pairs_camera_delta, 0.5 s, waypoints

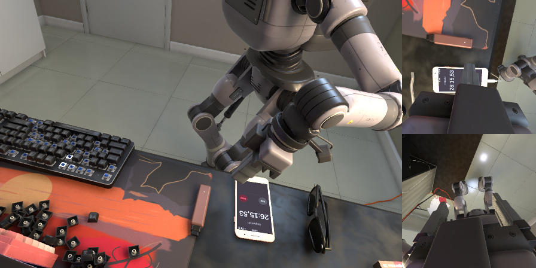R -44 -440 745, -12 75 65, -37 -64 67, 94. L 79 81 553, -48 60 64, 23 -62 76, 0. Camera 485, 12 -75 -65

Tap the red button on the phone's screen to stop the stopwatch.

R: position x=+0 y=+0 z=+0 | L: position x=+8 y=+7 z=+2 rotation rx=+0.1 ry=+0.2 rz=-0.4
